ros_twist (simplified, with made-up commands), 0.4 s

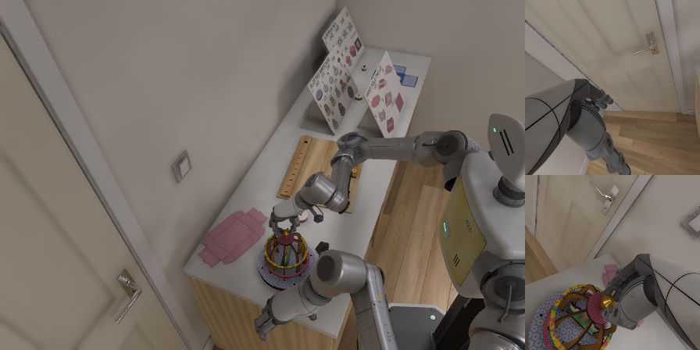R 595 -136 219, 0 0 -100, 100 5 0, 18, tips 15 32 134, 26 67 135, 7 66 135, -11 47 60. L 569 250 414, 0 0 -100, -96 -29 0, 104, tips 9 10 133, 25 -112 135, 6 -113 135, -11 -113 131. Base. Camera 531 625 1310, 11 -68 -73, -99 -8 -7

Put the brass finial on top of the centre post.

right_twist: {linear: {x: -0.002, y: -0.001, z: 0.000}, angular: {x: 0.00, y: 0.00, z: 0.00}}
right_gripper: {position: 0.022}
right_thumb: {thumb_x: 0.004, thumb_y: -0.047, thumb_z: 0.012}
right_index: {index_x: 0.006, index_y: 0.031, index_z: 0.009}
right_middle: {middle_x: 0.000, middle_y: 0.014, middle_z: 0.005}
right_ring: {ring_x: 0.000, ring_y: 0.000, ring_z: 0.000}
left_twist: {linear: {x: 0.000, y: 0.000, z: 0.000}, angular: {x: 0.00, y: 0.00, z: 0.00}}
left_gripper: {position: 0.104}
left_thumb: {thumb_x: 0.000, thumb_y: 0.000, thumb_z: 0.000}
left_index: {index_x: 0.000, index_y: 0.000, index_z: 0.000}
left_middle: {middle_x: 0.000, middle_y: 0.000, middle_z: 0.000}
left_ring: {ring_x: 0.000, ring_y: 0.000, ring_z: 0.000}
cmd_vel: {linear: {x: 0.000, y: 0.000}, angular: {z: 0.000}}
